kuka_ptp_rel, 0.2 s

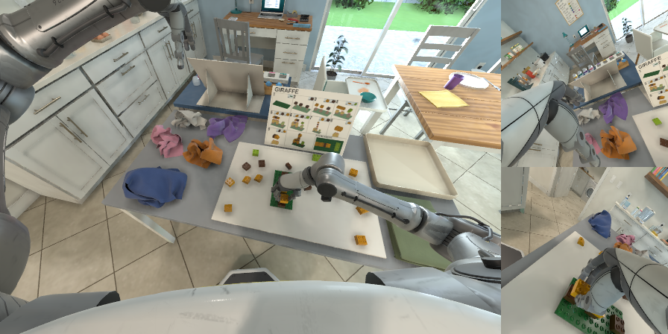R joints 17 51 -44 128 59 -61 -19, 442 -163 80, -1 0 -100, 23 97 0, 26, tips 15 31 134, 26 73 135, 7 73 135, -11 47 60. L joints 82 51 -50 109 64 -97 68, 688 140 515, 0 0 -100, -100 0 0, 104, tips 9 10 133, 25 -112 135, 6 -113 135, -11 -113 131. Torso joints 794. Base. Camera 129 -5 724, 59 -4 -80, -6 -100 0

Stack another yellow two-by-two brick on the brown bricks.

R: PTP_REL {A1 -0.76, A2 -0.89, A3 -0.25, A4 -0.74, A5 -1.84, A6 0.35, A7 0.63}
R: GRIP(10.9)
L: PTP_REL {A1 -0.01, A2 -0.01, A3 0.00, A4 -0.05, A5 0.00, A6 0.03, A7 -0.04}
